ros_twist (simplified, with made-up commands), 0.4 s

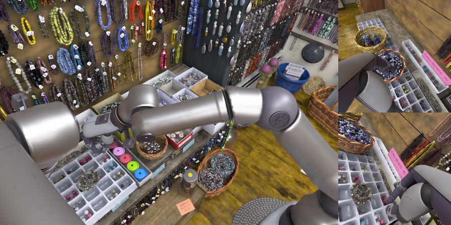R 610 179 125, 12 6 -99, 73 67 12, 0, tips 17 38 137, 23 58 138, 6 37 98, -11 31 88. L 559 339 256, 42 -36 -83, -12 -93 34, 106, tips 17 12 136, 28 -115 137, 5 -116 138, -18 -116 134. Camera 186 335 725, 47 -51 -72, -70 -71 5

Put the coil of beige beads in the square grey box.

right_twist: {linear: {x: -0.012, y: 0.039, z: -0.009}, angular: {x: -0.02, y: 0.01, z: 0.00}}
right_gripper: {position: 0.014}
right_thumb: {thumb_x: -0.001, thumb_y: -0.041, thumb_z: -0.001}
right_index: {index_x: 0.004, index_y: 0.057, index_z: 0.001}
right_middle: {middle_x: 0.000, middle_y: 0.000, middle_z: 0.000}
right_ring: {ring_x: 0.000, ring_y: 0.000, ring_z: 0.000}
left_twist: {linear: {x: 0.000, y: 0.000, z: 0.000}, angular: {x: 0.00, y: 0.00, z: 0.00}}
left_gripper: {position: 0.106}
left_thumb: {thumb_x: 0.000, thumb_y: 0.000, thumb_z: 0.000}
left_index: {index_x: 0.000, index_y: 0.000, index_z: 0.000}
left_middle: {middle_x: 0.000, middle_y: 0.000, middle_z: 0.000}
left_ring: {ring_x: 0.000, ring_y: 0.000, ring_z: 0.000}
